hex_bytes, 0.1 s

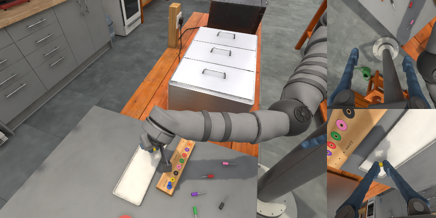R -39 572 316, -15 95 28, -89 0 -45, 8. L 369 370 143, 0 100 0, -19 0 98, 124. Camera 607, 0 75 66, 100 0 0

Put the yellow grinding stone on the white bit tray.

814805821800800800FF5800800800800800800000
